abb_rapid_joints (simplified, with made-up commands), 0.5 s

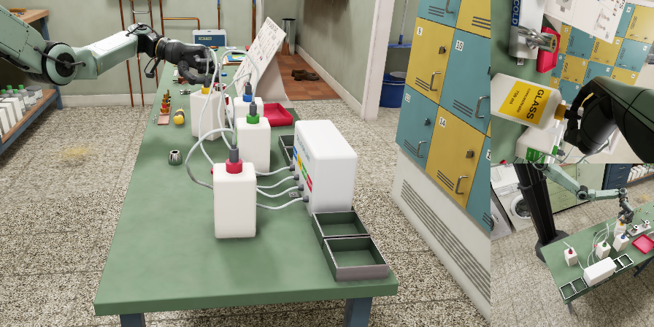R joints -39 44 53 -73 -86 11, 729 220 173, 10 -90 -41, 99 8 7, 2, tips 21 41 127, 26 71 130, 8 54 76, -14 52 68. Torso joints 647. Camera 293 -927 516, 39 81 -45, 90 -43 0
MoveAbsJ [-39.2,43.6,53.1,-72.7,-86.3,10.5], v10, fine, tool0;
g_MoveTo 2.3;
Set_thumb [21.0,40.8,127.3];
Set_index [26.2,70.7,130.4];
Set_middle [8.3,53.8,75.9];
Set_ring [-13.5,52.1,67.5];
Set_torso [647.2];

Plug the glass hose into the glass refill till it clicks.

MoveAbsJ [-39.3,43.3,51.9,-73.1,-85.8,11.5], v20, fine, tool0;
g_MoveTo 0.0;
Set_thumb [24.4,55.8,120.3];
Set_index [27.7,52.8,119.6];
Set_middle [8.3,54.6,75.1];
Set_ring [-13.5,52.1,67.6];
